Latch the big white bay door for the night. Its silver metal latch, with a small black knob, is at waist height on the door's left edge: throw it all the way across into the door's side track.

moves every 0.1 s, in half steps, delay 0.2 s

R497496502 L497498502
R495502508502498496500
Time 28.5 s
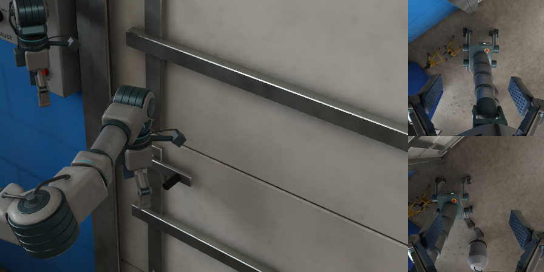C535 R472724528500600500538500407096e441682455 L410710599500600501538501407096e375660671

R496510516507494491500
R494522529511488484500
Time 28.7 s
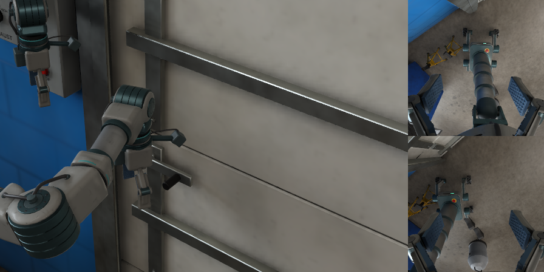C535 R472725529501600501538501408096e440682455 L410710599500600501538501407096e375660671

R494530541517482478500
R495534550520480474500
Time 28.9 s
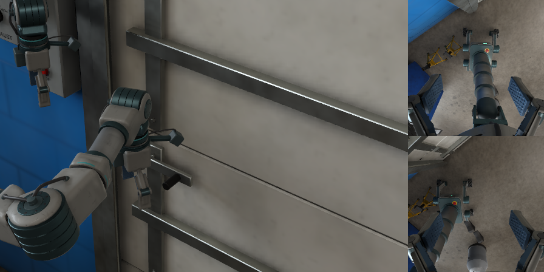C535 R471727532506600505542502409096e440683455 L410710599500600501538501407096e375660671

R496536551521480473500
R498536550521480473500
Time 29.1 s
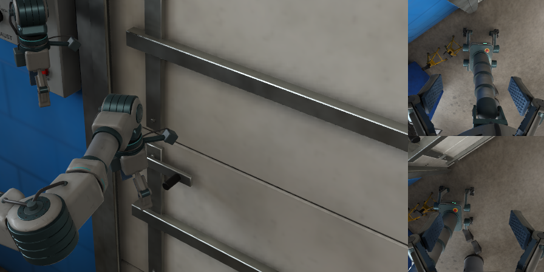C535 R471731537515598513549504413096e440685454 L410710599500600501538501407096e375660671

R499534549521480473462
R500534551521478473500
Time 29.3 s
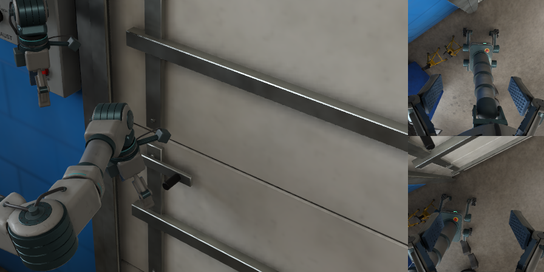C535 R471736542522595521556505417096e440688453 L410710599500600501538501407096e375660671

R501534553521478473500
R503534552521480473500
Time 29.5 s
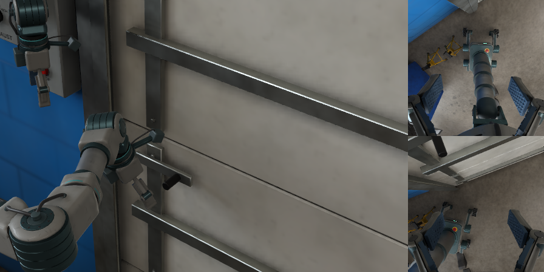C535 R472740548529591530563506422078e440691453 L410710599500600501538501407096e375660671

R506534552521480473500
R506532552521480473500e509526507
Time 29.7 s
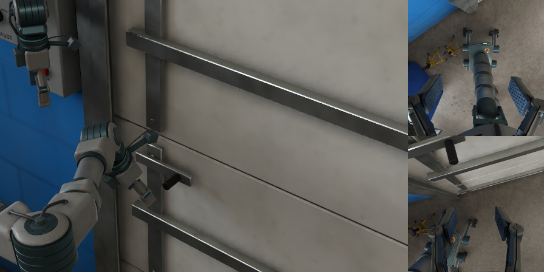C535 R472745555536583541570505429058e441694453 L410710599500600501538501407096e375660671

R508532551521480473500
R508526544519482477500
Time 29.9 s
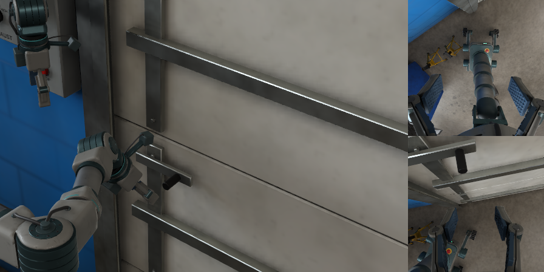C535 R473748559540578548574503433058e442697454 L410710599500600501538501407096e375660671

R505518532515486482500
R501508518510492489500
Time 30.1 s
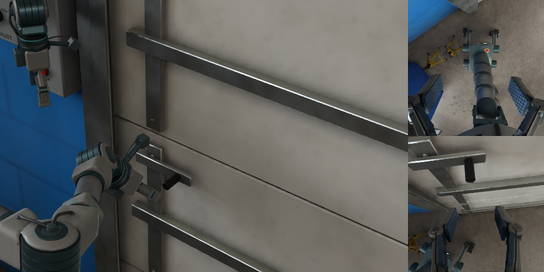C535 R474751564542571556579501439058e442700455 L410710599500600501538501407096e375660671

R500500507
hold
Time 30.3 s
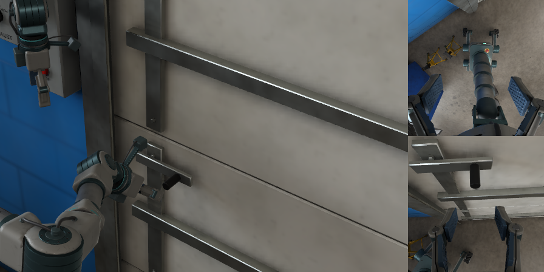C535 R475752566543567560581500441058e442702455 L410710599500600501538501407096e375660671

R498498501499500498500
hold
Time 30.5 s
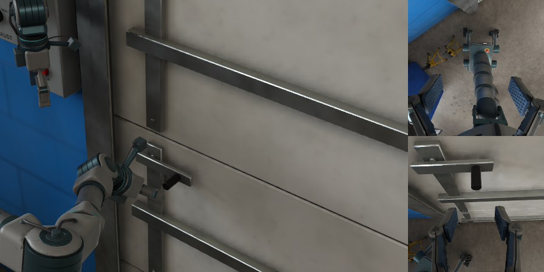C535 R475752566543567561581501442058e442702455 L410710599500600501538501407096e375660671

hold
R502500508
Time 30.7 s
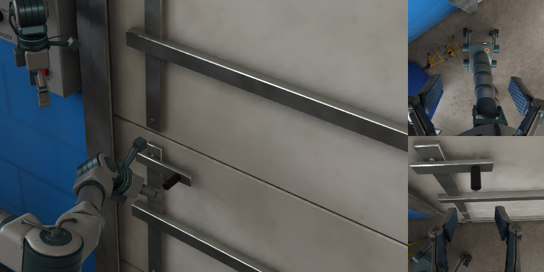C535 R475753566544567560581500442058e442702455 L410710599500600501538501407096e375660671

R511508522
R523518538
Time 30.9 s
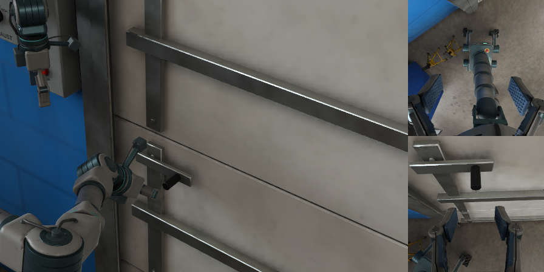C535 R475753566544567560581500442058e443702455 L410710599500600501538501407096e375660671

R535528551
R537530554
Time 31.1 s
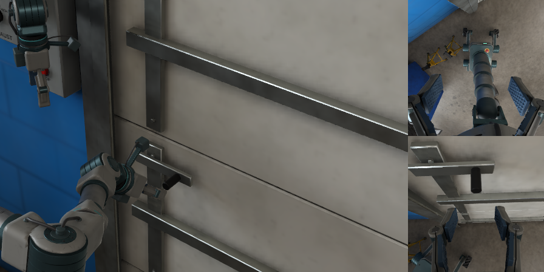C535 R478755570543567560581500442058e445703459 L410710599500600501538501407096e375660671

R533528550
R524518539
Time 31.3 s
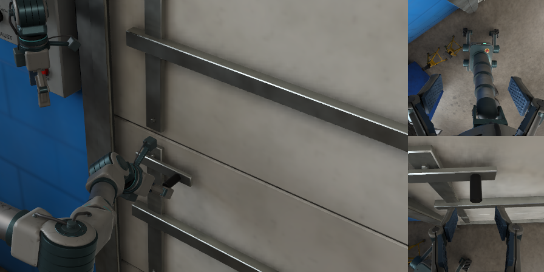C535 R483759577543567560581500442058e449705466 L410711599500600501538501407096e375660671

R514510527500500500460
R506504513500500500460
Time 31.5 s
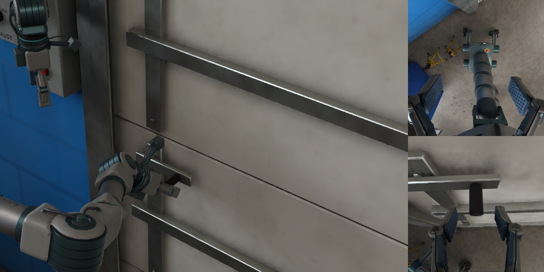C535 R485761581543567560581500442058e451707470 L410711599500600501538501407096e375660671

R503500505500500500460
R499498503502500499460
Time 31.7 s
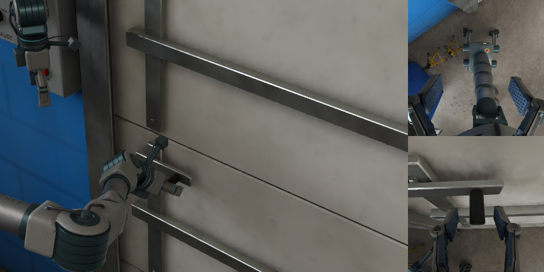C535 R486762582543567560581500442040e451707472 L410710599500600501538501407096e375660671

hold
R497496502500500500500
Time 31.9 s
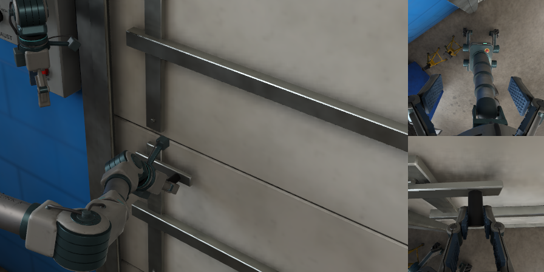C535 R487762582543567560581500442021e451707472 L410710599500600501538501407096e375660671

hold
hold
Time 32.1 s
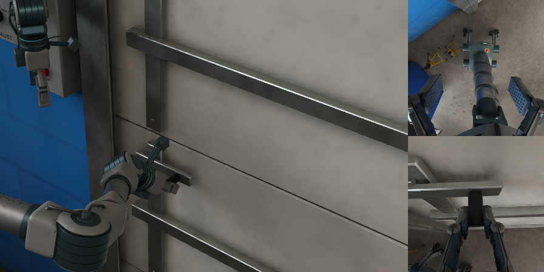C535 R487762582543567560581500442021e451707472 L410710599500600501538501407096e375660671

R490496506
R480496514
R464496526
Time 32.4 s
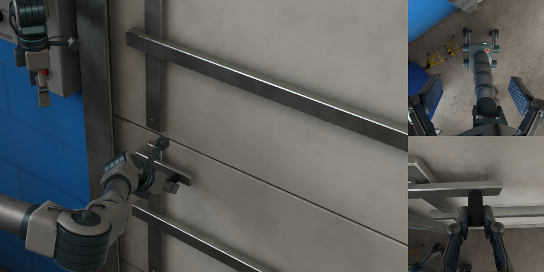C535 R487762583543567560581500442021e452708472 L410710599500600501538501407096e375660671

R452496536
R443496541e512506535
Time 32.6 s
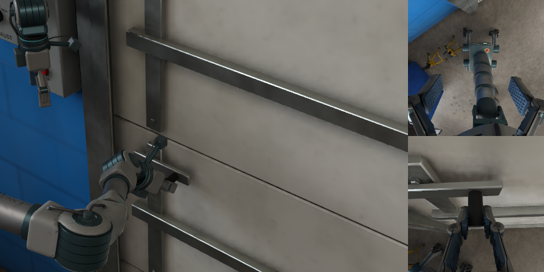C535 R484762584544567560581500441021e452708474 L410710599500600501538501407096e375660671

R441496542
R445496540
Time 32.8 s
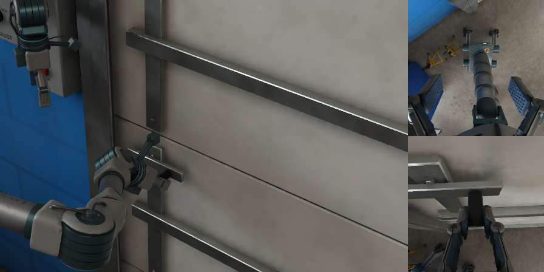C535 R479762588544567560581500441021e453709478 L410710599500600501538501407096e375660671

R452496536
R461496528
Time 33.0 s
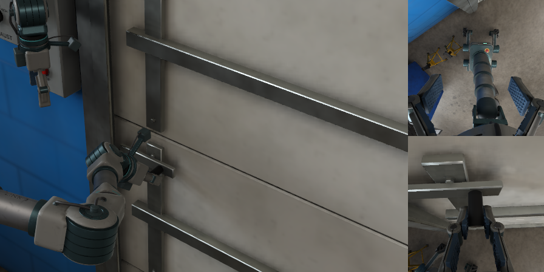C535 R473762592544567560581500441021e454710481 L410710599500600501538501407096e375660671

R473496521
R482496513
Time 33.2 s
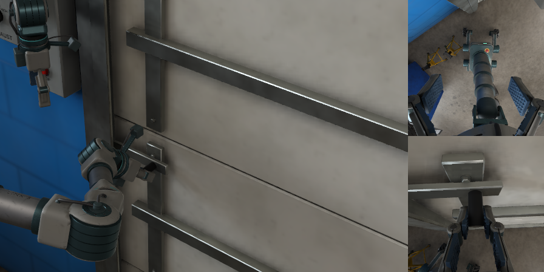C535 R469762595544567560581500441021e455711484 L410710599500600501538501407096e375660671

hold
hold
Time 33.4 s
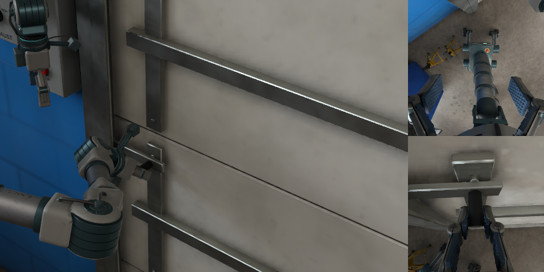C535 R469763595544567560581500441021e455712485 L410710599500600501538501407096e375660671

hold
R489496509500498500540
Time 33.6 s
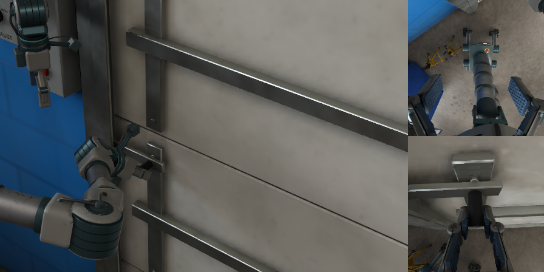C535 R469763595544567560581500441021e455712485 L410710599500600501538501407096e375660671

R492496507500498500540
R498496501500498500540
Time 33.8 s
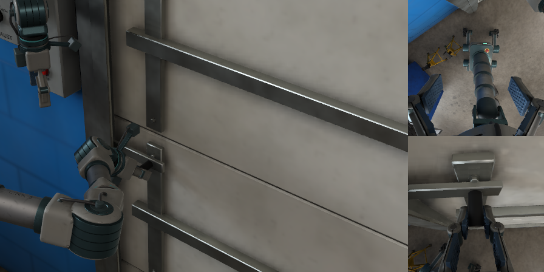C535 R468762596544567560581500441025e455712486 L410710599500600501538501407096e375660671

R497492490500500500540
R489488481500500500538
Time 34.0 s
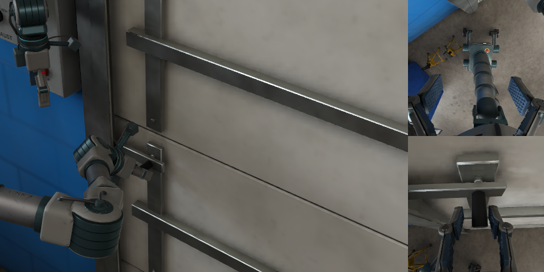C535 R468762596544567560581500442057e455711486 L410710599500600500538500407096e375660671

R475478466
R464470452
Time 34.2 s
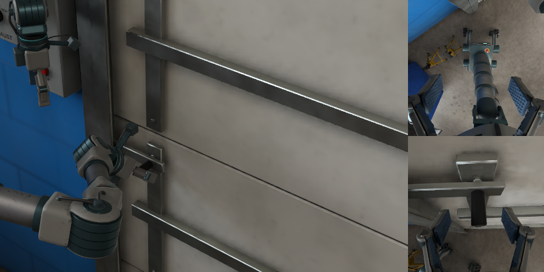C535 R467761594544567560581500442094e455711484 L410711600500600500538500407096e375660671

R457464444
R454462439
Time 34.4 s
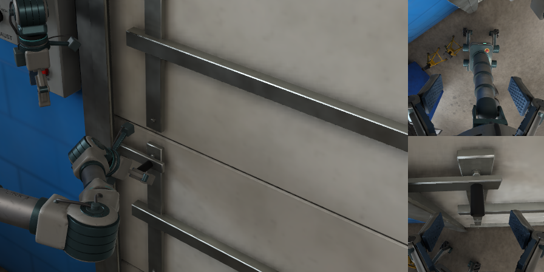C535 R464759589544567560581500442095e453710479 L410711599500600500538500407096e375660671

R453460437
R455462441
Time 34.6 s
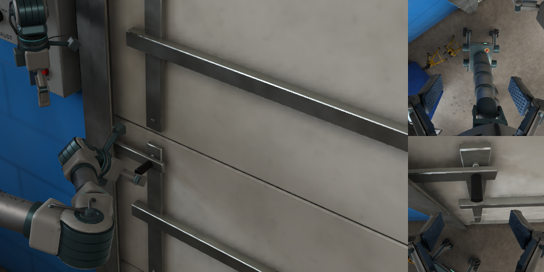C535 R459755583544567560581500442095e451708472 L410710599500600500538500407096e375660671

R463470454
R474480469
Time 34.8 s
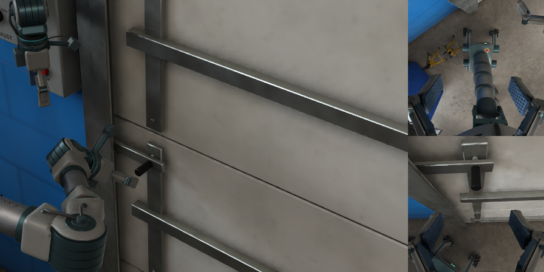C535 R454751576544567560581500442095e449706466 L410710599500600500538500407096e375660671

R486490485
R493496497
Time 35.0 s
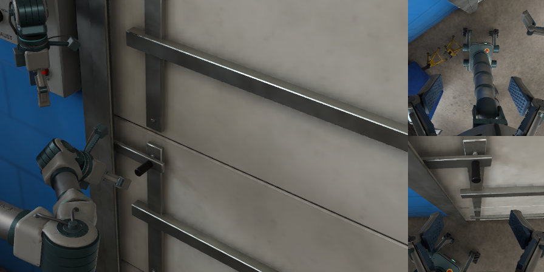C535 R452749572544567560581500442095e447705462 L410710599500600500538500407096e375660671

hold
hold
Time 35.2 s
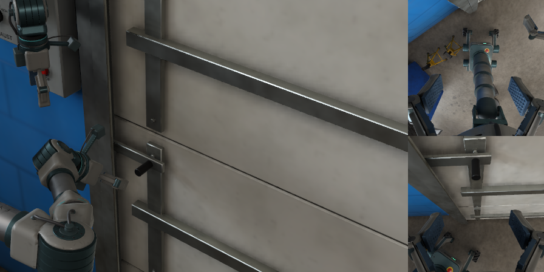C535 R451749572543567560581500442095e447705462 L410710599500600501538501407096e375660671

hold
hold
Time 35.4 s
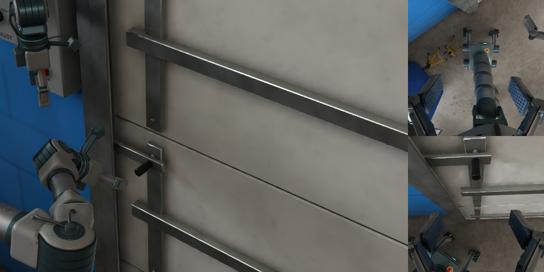C535 R451749572543567560581500442095e447705462 L410710599500600501538501407096e375660671

R496496500
R494494501
hold
R497496502
hold
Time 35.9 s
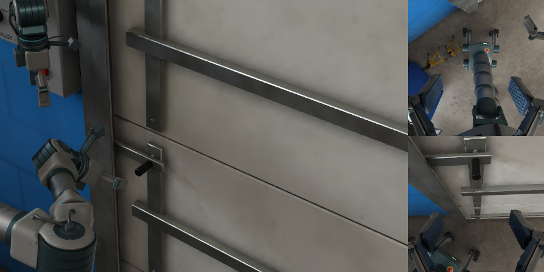C535 R451748572543567560581500442095e447705462 L410710599500600501538501407096e375660671

hold
hold
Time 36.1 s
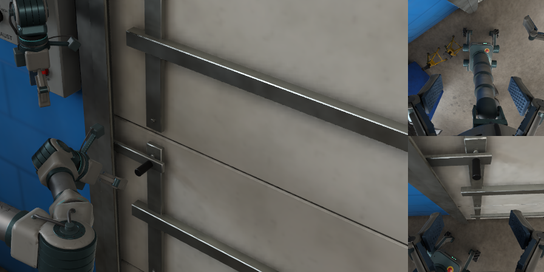C535 R451748572543567560581500442095e447705462 L410710599500600501538501407096e375660671

hold
hold
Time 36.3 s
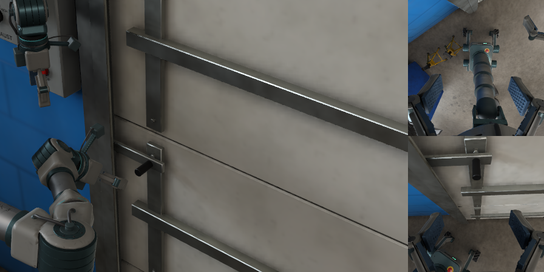C535 R451748572543567560581500442095e447705462 L410710599500600501538501407096e375660671

hold
hold
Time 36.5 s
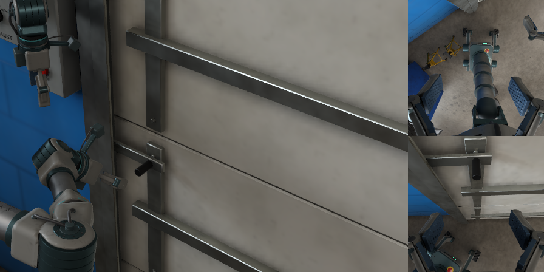C535 R451748572543567560581500442095e447705462 L410710599500600501538501407096e375660671

hold
hold
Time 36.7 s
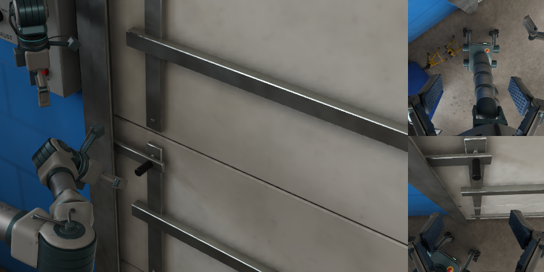C535 R451748572543567560581500442095e447705462 L410710599500600501538501407096e375660671

done
